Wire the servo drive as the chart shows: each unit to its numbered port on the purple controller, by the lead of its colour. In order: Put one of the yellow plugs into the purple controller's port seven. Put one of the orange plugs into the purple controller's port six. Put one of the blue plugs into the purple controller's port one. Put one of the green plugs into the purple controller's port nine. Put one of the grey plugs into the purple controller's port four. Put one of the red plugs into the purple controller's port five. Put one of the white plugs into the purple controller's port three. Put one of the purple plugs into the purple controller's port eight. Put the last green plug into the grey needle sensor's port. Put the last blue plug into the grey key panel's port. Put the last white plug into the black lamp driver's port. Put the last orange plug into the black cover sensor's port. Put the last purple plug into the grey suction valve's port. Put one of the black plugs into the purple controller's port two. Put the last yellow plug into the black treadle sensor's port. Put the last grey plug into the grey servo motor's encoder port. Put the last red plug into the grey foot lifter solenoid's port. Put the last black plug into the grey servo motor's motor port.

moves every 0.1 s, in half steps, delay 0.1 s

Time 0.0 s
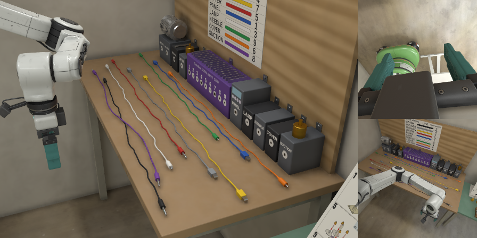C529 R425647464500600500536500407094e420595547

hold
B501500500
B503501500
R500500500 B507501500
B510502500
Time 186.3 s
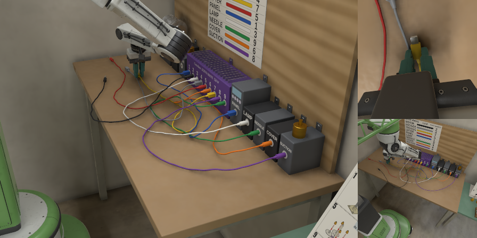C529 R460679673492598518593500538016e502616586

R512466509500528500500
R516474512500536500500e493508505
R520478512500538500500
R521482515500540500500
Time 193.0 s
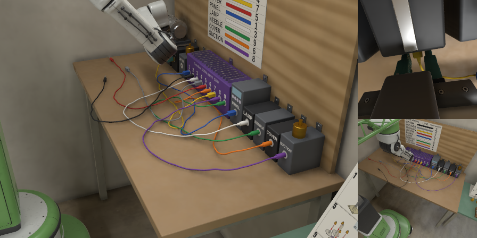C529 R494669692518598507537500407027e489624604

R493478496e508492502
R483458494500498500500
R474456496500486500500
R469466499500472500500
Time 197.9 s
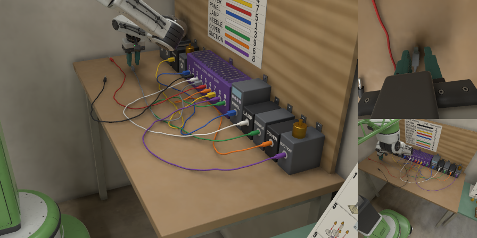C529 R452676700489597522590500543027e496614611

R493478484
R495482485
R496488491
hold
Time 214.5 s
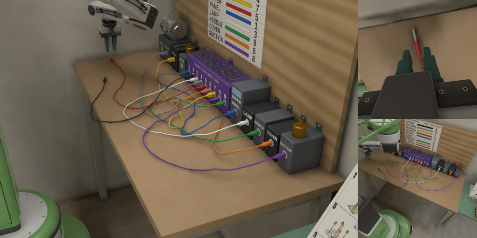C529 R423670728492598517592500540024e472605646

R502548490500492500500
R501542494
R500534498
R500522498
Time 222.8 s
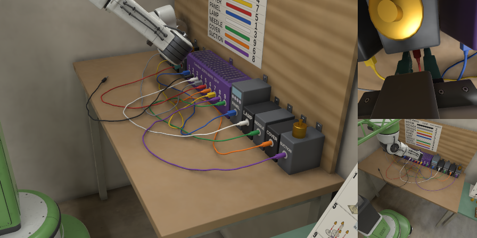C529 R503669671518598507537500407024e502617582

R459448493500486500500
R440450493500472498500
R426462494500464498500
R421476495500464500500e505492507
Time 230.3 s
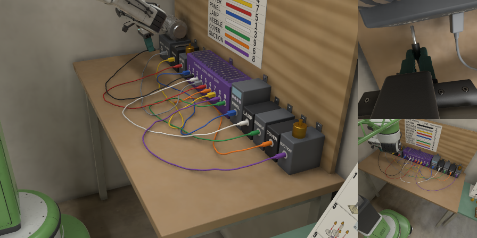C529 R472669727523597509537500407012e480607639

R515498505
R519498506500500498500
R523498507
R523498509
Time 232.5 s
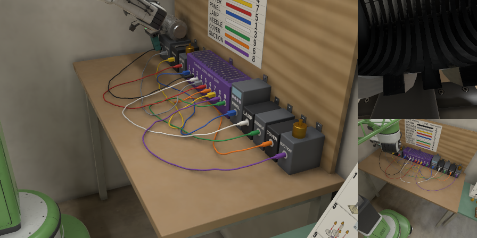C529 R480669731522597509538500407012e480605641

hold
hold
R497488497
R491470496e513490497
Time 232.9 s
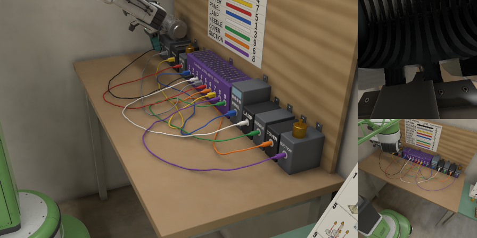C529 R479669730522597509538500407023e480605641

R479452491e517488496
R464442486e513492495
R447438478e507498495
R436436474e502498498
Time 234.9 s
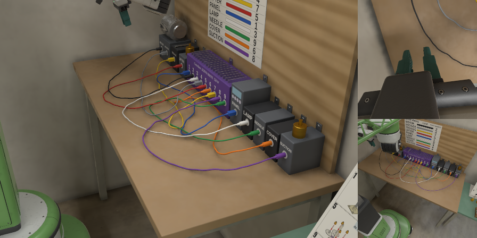C529 R447634717522597509538500407023e486591645

hold
hold
hold
hold
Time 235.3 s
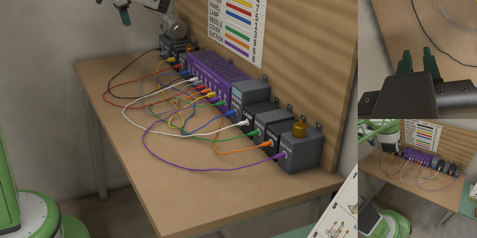C529 R447634717522597509538500407023e486591645

done
